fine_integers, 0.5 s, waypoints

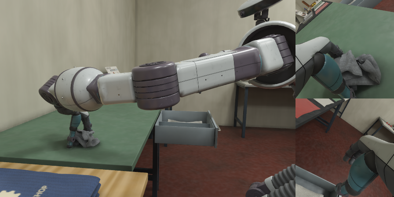R 621 -565 928, 2 -5 -100, 39 -92 6, 71, tips 22 13 153, 30 103 154, 6 104 155. L 759 484 817, 2 -2 -100, -26 96 -3, 119, tips 21 13 152, 30 -129 154, 6 -129 154. Base. Camera -15 1182 1149, 52 -84 -16, -85 -53 1
62089,-56521,92834,30249,6183,176,7064,2153,1252,15298,2998,10327,15434,607,10383,15492,75892,48421,81738,-4122,31007,-399,11900,2145,1337,15198,3005,-12902,15362,617,-12935,15413,0,0,0

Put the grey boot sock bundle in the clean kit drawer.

62142,-56488,92827,30246,6182,166,7064,2123,1201,15299,3009,10397,15424,617,10366,15494,75884,48440,81354,-4117,31048,-362,8873,2135,-169,15294,2993,-10828,15463,617,-11075,15450,4,11,2
